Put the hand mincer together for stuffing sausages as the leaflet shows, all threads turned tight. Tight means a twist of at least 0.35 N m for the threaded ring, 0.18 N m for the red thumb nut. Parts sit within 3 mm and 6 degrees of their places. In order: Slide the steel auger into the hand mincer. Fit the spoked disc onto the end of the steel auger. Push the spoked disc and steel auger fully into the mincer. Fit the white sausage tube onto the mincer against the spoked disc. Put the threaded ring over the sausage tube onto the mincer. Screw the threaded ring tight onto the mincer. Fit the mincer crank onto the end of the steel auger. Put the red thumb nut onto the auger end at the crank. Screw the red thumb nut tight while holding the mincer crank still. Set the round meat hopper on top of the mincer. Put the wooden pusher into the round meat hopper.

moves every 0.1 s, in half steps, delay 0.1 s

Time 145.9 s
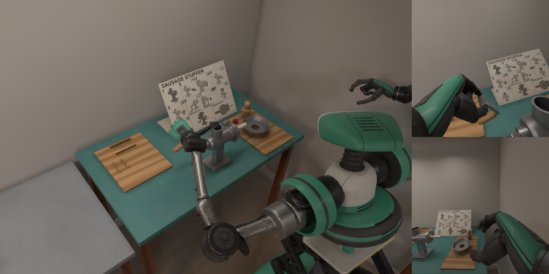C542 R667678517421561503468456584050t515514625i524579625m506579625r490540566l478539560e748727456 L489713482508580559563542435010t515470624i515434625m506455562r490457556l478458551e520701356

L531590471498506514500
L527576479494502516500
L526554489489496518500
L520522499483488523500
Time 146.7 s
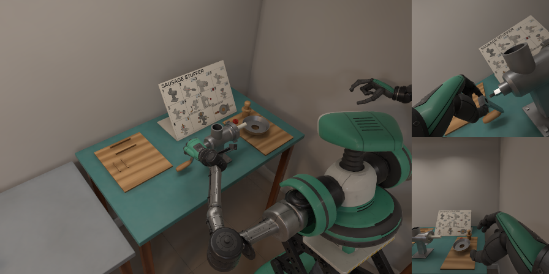C542 R667678518421561503468456584050t515514625i524579625m506579625r490540566l478539560e748727456 L497730478477589540557546432010t515470624i515434625m506455562r490457556l478458551e519702356

L506496504490492512500
hold
hold
L500498500500500502500
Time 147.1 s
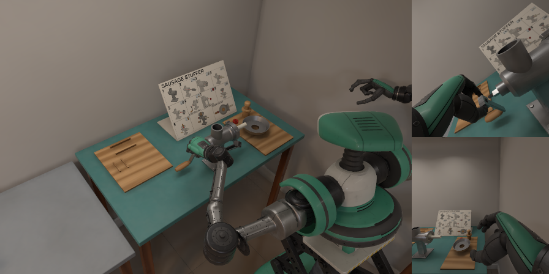C542 R667678517421561503468456584050t515514625i524579625m506579625r490540566l478539560e748727456 L497730478471589535557546432010t515470624i515434625m506455562r490457556l478458551e518703359

hold
hold
hold
L510494502504500502500
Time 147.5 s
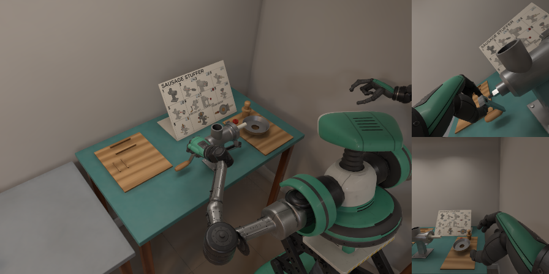C542 R667678517421561503468456584050t515514625i524579625m506579625r490540566l478539560e748727456 L497730478470589535557546432010t515470624i515434625m506455562r490457556l478458551e518703359

L516492506506502504500
L518492509
L518496511502500502500
L518498513
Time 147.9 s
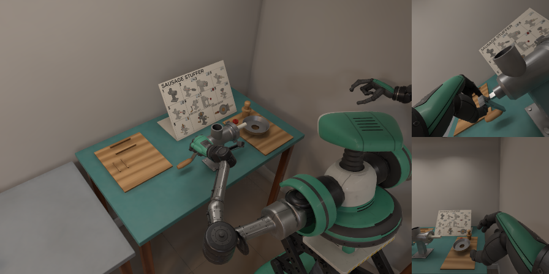C542 R667678517421561503468456584050t515514625i524579625m506579625r490540566l478539560e748727456 L501729480469587538556549433010t515470624i515434625m506455562r490457556l478458551e517703361

L516498513500500502500
L514498510
L510498506
L506498504
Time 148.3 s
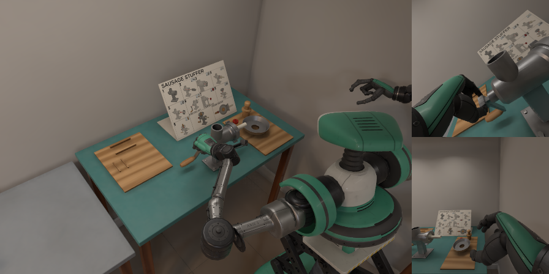C542 R667678518421561503468456584050t515514625i524579625m506579625r490540566l478539560e748727456 L504729483468587538555549433010t515470624i515434625m506455562r490457556l478458551e516704364

Lt502486496i502515496
hold
hold
hold
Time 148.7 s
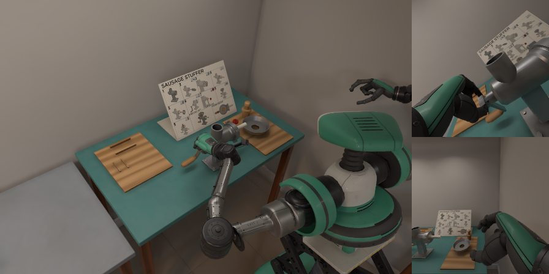C542 R667678517421561503468456584050t515514625i524579625m506579625r490540566l478539560e748727456 L504729483468587538555549433010t516470625i515434625m506455562r490457556l478458551e516704364

hold
hold
L508498504502500500500
L516498510
L514498508502500500500
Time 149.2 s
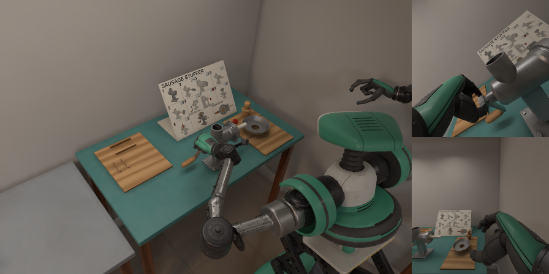C542 R667678517421561503468456584050t515514625i524579625m506579625r490540566l478539560e748727456 L505729484468587538555550433010t516470624i515434626m506455562r490457556l478458551e515704366

hold
hold
hold
hold
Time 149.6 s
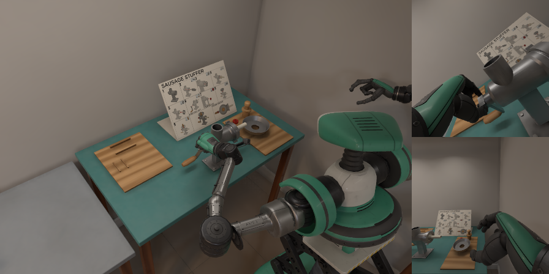C542 R667678517421561503468456584050t515514625i524579625m506579625r490540566l478539560e748727456 L506729484468587539556550434010t515470624i515434626m506455562r490457556l478458551e515704366

hold
hold
L502500500t500493498i501508498
Lt501500500i500501500
L502498500t500501500i500499500
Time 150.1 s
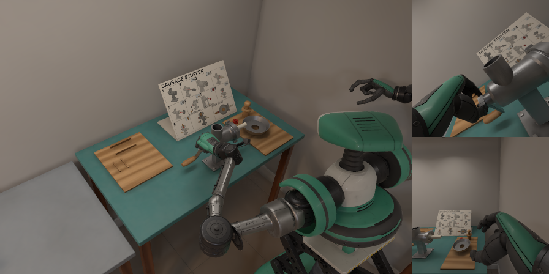C542 R667678517421561503468456584050t515514625i524579625m506579625r490540566l478539560e748727456 L506729485468586539555550434010t515470624i515433626m506455562r490457556l478458551e515704366

Lt500502500i500499500
Lt500502500i500499500
Lt500503500i500499500
Lt500509500i501494499m500501504r500501504l500501503
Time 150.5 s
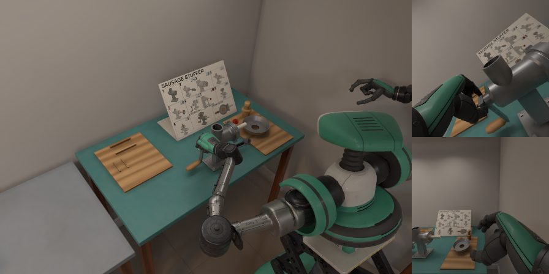C542 R667678518421561503468456584050t515514625i524579625m506579625r490540566l478539560e748727456 L506729485468586539555550434014t515472624i514430626m506455562r490457556l478458551e515704366

Lt500512500i501489499m500501506r500501503
Lt500510500i501489499m500500506r500502507l501502506
Li500496500m500500506r500501504
Li500501500m500500506l500500503
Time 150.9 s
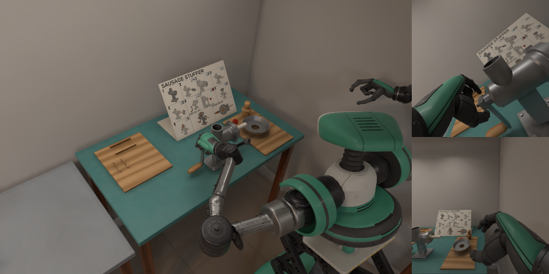C542 R667678517421561503468456584050t515514625i524579625m506579625r490540566l478539560e748727456 L506729485468586539555550434031t515483624i515419625m506456568r490459561l478460556e515704366

Li500503500r500500502l500500502
Lr500500502
Lm500500501r500500502
L500498498r500500502l501500501
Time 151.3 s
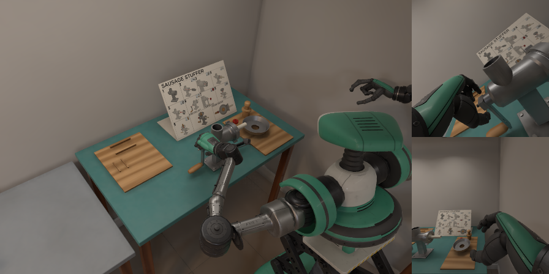C542 R667678517421561503468456584050t515514625i524579625m506579625r490540566l478539560e748727456 L506729485468586539555550434031t515485624i515421625m506456574r490459564l478461558e515704366

hold
L500488492
L499474480
L499462468
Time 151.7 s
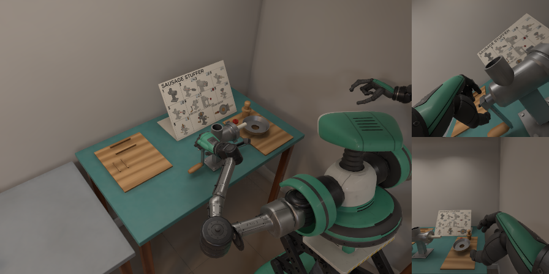C542 R667678518421561503468456584050t515514625i524579625m506579625r490540566l478539560e748727456 L506726482468586539555550434031t515485624i515421625m506456574r490459566l479461559e516704364

L497456464498502498500
L499464472
hold
L500496498
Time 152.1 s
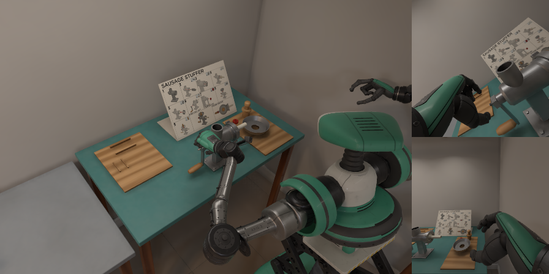C542 R667678517421561503468456584050t515514625i524579625m506579625r490540566l478539560e748727456 L506719477469587539555549433031t515485624i515421625m506456574r490459566l479461559e518702358

L498500500
hold
B501504503
B504513513
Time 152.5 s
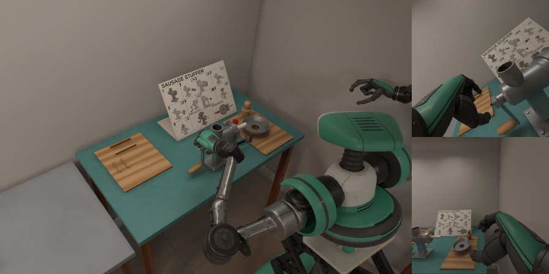C542 R666678517421561502468456584050t515514625i524579625m506579625r490540566l478539560e747727456 L505719476469587538555549433031t515485624i515421625m506456574r490459566l479461559e518701358

B509527527
B513540539
B515550548
B516555553
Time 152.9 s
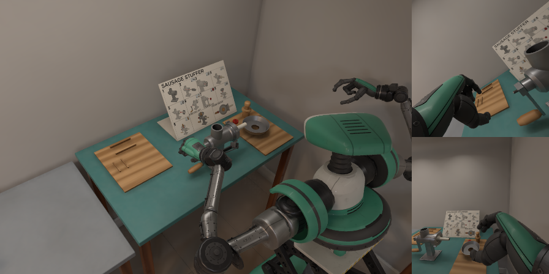C542 R637679516421561494459456580050t515514625i524579625m506579625r490540566l478539560e725727463 L482719457465587534562549439031t515485624i515421625m506456574r490459566l479461559e507702341

B516555554
B515552551
B514545545
B511535535
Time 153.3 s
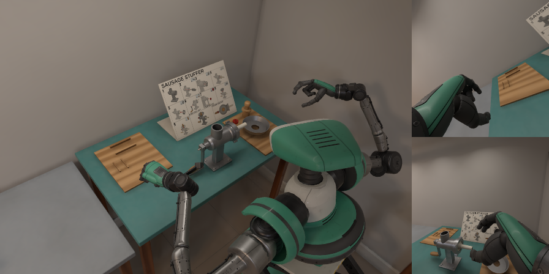C542 R596678506423562482447456573050t515514625i524579625m506579625r490540566l478539560e691727469 L452720425461587529571549450031t515485624i515421625m506456574r490459566l479461559e496701314

B507522522
hold
hold
hold
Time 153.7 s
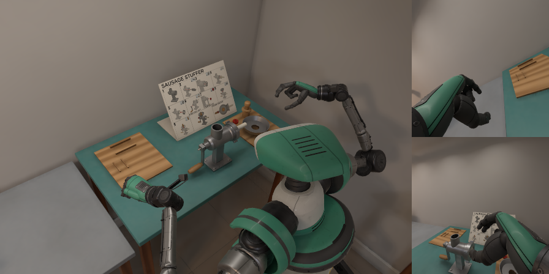C542 R587678503424561479445456571050t515514625i524579625m506579625r490540566l478539560e683727469 L445719416459587528573549452031t515485624i515421625m506456574r490459566l479461559e493701307

hold
hold
hold
hold
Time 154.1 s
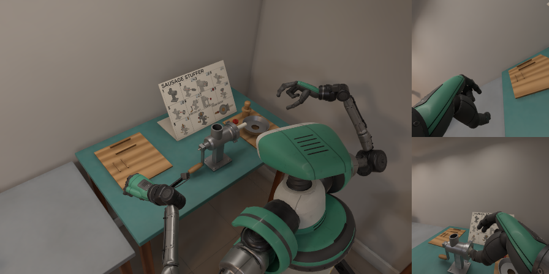C542 R587678504424561479445456571050t515514625i524579625m506579625r490540566l478539560e683727469 L445720417459587528573549452031t515485624i515421625m506456574r490459566l479461559e493702307

hold
hold
hold
Ri500501500
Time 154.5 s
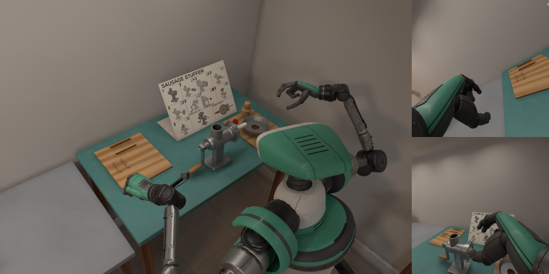C542 R587678504424561479445456571050t515514625i524579625m506579625r490540566l478539560e683727469 L446719417459587527573549452031t515485624i515421625m506456574r490459566l479461559e493702307

Rt500497500i499505501m500494498
Rt500488501i497514501m499479487
Rt500481500i495520500m499468468
Rt500479498i494518498m500474460
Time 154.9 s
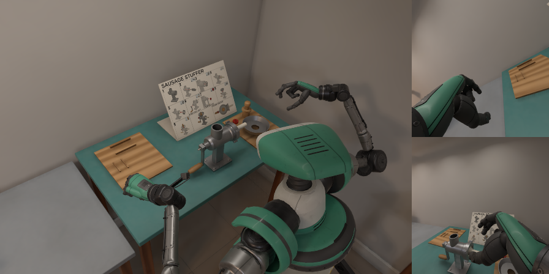C542 R587678504424561479445456571057t515503625i521593627m505557610r490540566l478539560e683727469 L446719417459587527573549452031t515485624i515421625m506456574r490459566l479461559e493702307

Rt500485498i494513497m501487469
Rm501496484
Rm501498493
Rm500499495
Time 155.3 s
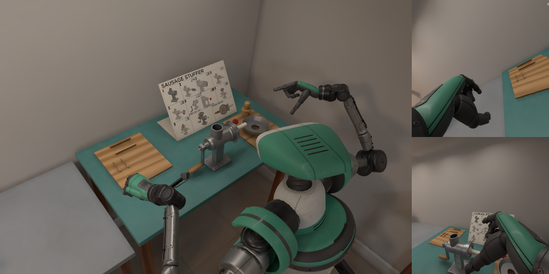C542 R587678504424561479445456571072t515488623i515606623m506543578r490540566l478539560e683727469 L446719417459587527573549452031t515485624i515421625m506456574r490459566l479461559e493702307

R500502506500498498500t500507501i500497501m500500496
R505512530502490494500t500513501i500491502
R506522560504484488500t500515501i500489502
R503524586503480482500t500512500i500488501
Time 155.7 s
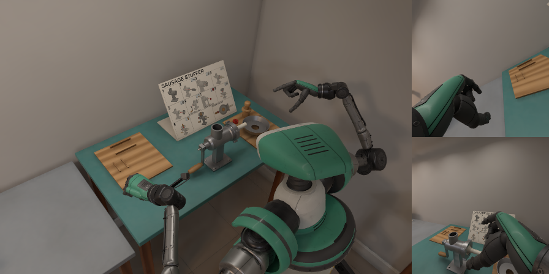C542 R588681510428565475438458566055t515500624i515597626m506543574r490540566l478539560e682725473 L446719417459587528573549452031t515485624i515421625m506456574r490459566l479461559e493702307

R493516600501482476500t500512500i500489500
R479496603499490470500t500507500i500490500
R465474597499500468500t500508500i500490500
R453454584497510468500i500499500
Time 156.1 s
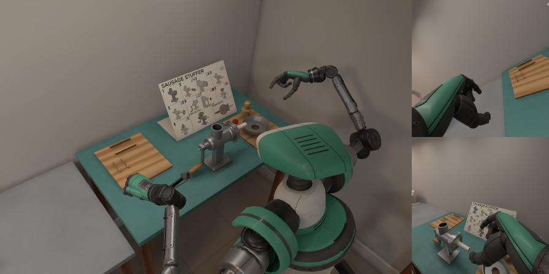C542 R585681532446578468425472560038t515511624i515584626m506543574r490540566l478539560e674708490 L446719417459587527573549452031t515485624i515421625m506456574r490459566l479461559e493701307

R444448570495518468500t501514499i501491500m500500498r500500498l501500498
R444456558497522468500t500502500i500497500m500500501r501500500l501500500
R448474552501524470500i500496499m500500501
R453498543505524470500m500500501r500500501l500500501e439448528
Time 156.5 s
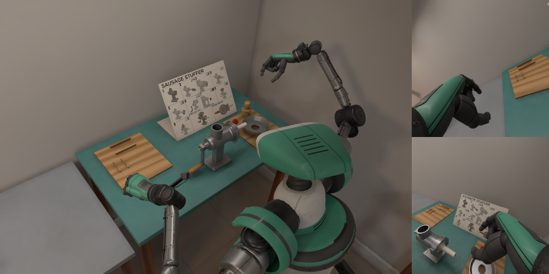C542 R575673544459587472429489569027t515519624i515578626m506543574r490540565l479539559e661696501 L446719417459587527573549452031t515485624i515421625m506456574r490459566l479461559e493701307

R459520539509522468500e453458517
R463536533511520468500
R465550529511518468500
R469562527513516468500
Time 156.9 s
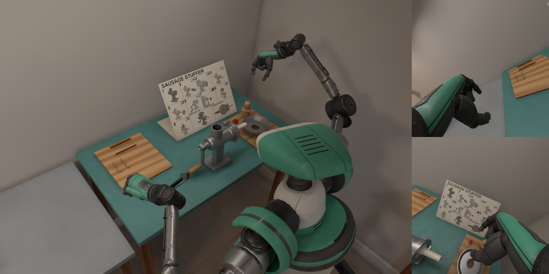C542 R567679553478596482439501579030t515516624i515578625m506543575r490540566l479539560e649687506 L446719417459587527573549452031t515485624i515421625m506456574r490459566l479461559e493701307

R473570525513516468500
R475576521513514468500
R475580519515514468500
R477584519515514468500e470498509
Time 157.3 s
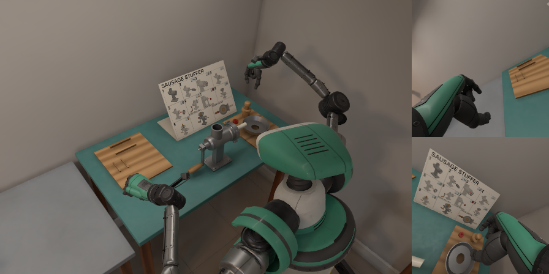C542 R561698559504600494451507587031t515516624i515578625m506543574r490540566l479539560e641686509 L446719417459587527573549452031t515485624i515421625m506456574r490459566l479461559e493701307

R477586519515512468500e466498509
R477586519515512468500e460500509
R479590519515512468500
R479588519515512468500
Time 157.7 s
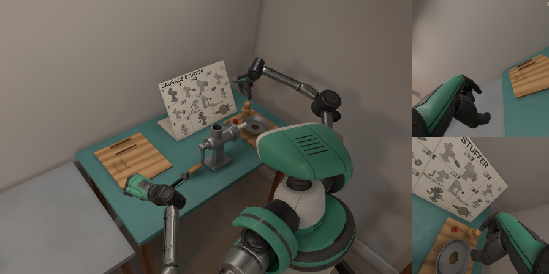C542 R557714563525597502460508591031t515516624i515578625m506543574r490540566l479539560e635686511 L446719417459587527573549452031t515485624i515421625m506456574r490459566l479461559e493702307

R477588519515512468500
R477590519515512468500
R479592519515512468500e420514504
R479594521515512468500e412518499
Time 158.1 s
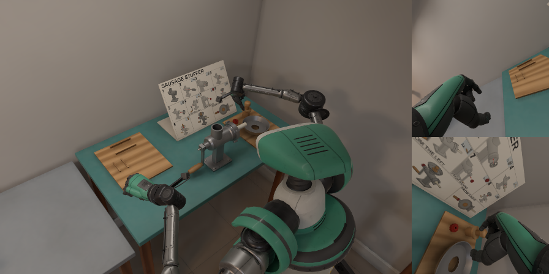C542 R553734568548587509471507595031t515516624i515578625m506543574r490540566l479539560e621688513 L446719417459587527573549452031t515485624i515421625m506456574r490459566l479461559e493702307

R479588521515512470500
R481574517513510474500
R486556512509506482500
R494530506506502490500
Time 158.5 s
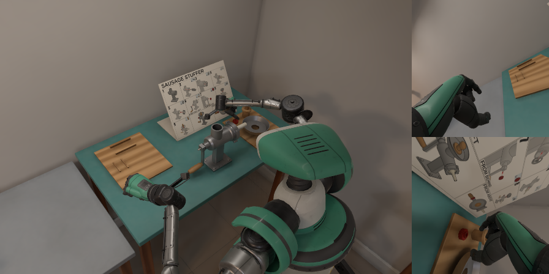C542 R549751572567574512480503598031t515516624i515578625m506543574r490540566l479539560e602694512 L446719417459587527573549452031t515485624i515421625m506456574r490459566l479461559e493701307

hold
hold
R500498500500500502500
hold
